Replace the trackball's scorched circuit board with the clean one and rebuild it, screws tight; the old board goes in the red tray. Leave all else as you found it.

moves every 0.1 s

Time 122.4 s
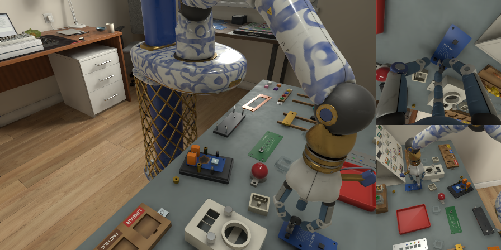C534 R557604323500600500443500418029t500472646i517510649m482511649e528498385

hold
R499501500
R497504500501501499500
R495508501502502498500
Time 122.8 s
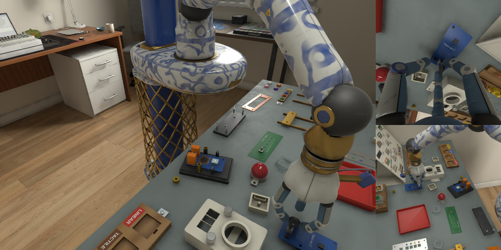C534 R556605323501600501442501418029t500472646i517510649m482511649e527499385

R496510501502502498500
R498510501
R500508500
R500507500
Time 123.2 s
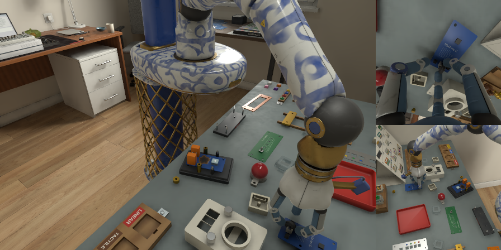C534 R555609323502600502441503419029t500472646i517510649m482511649e526501384

hold
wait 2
Ri498500500m502500500
Ri499500500m500499500
Rt500499500i501500500m499501500
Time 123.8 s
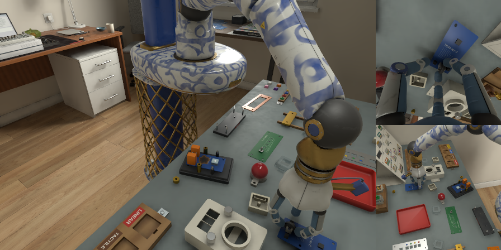C534 R555610323502600502441503419030t500472646i517510650m482510649e526502383

Rt500498500i502501500m498501500
Rt500497500m498502500
Rt500496500i503502500m497502500
Rt500496500i505504498m494504498
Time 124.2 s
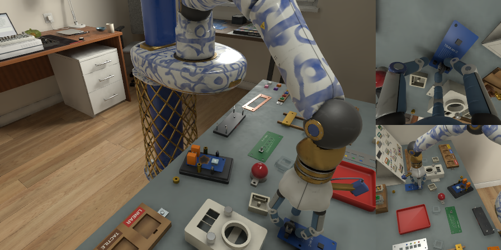C534 R555610323502600502441503419034t500470646i519511650m480512649e526502383

Rt500499500i506504498m495503498
Rt500501500i504503498m497502498
Rt500503500i502501499m499500499
Rt500504500
